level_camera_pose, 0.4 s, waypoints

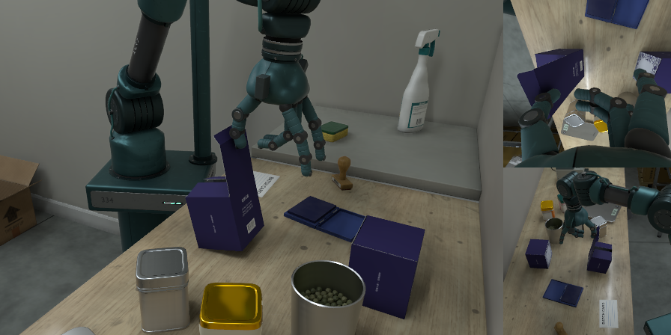R 37 254 660, -6 100 4, 90 7 -44, 26, tips 0 -55 144, 35 77 145, 12 -11 129, -12 -11 130, -35 77 145. Camera 462, 1 40 91, 100 -2 0
R509564415494600504590507456026t500500500i500500500m500500500r500500500l500500500

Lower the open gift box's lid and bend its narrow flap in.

R518564411494600504590507456026
